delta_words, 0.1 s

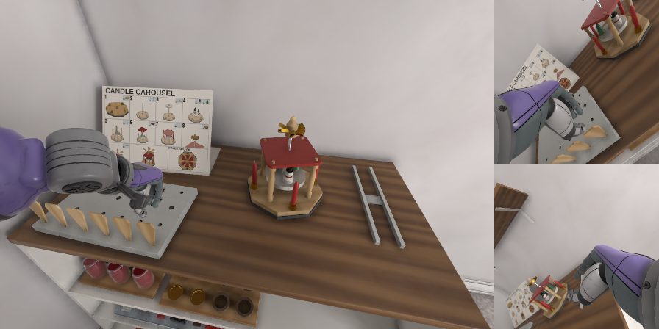R 504 295 184, -87 18 46, 47 -1 88, 15, tips 15 26 125, 15 68 126, 7 43 74, -10 41 66. L -218 362 338, -22 97 4, -26 -2 -97, 17, tips 15 -30 124, 24 -62 125, 6 -62 125, -10 -41 66. Base. Head 9 36. Camera 1315, 0 59 81, 100 0 0

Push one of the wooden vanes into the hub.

R right 0 close 1t500500500i500500500m500500500r500500499 L left 12 down 23 near 6 ccw 1 tipright 1 open 2t500501501i500499500m500499500r500500500
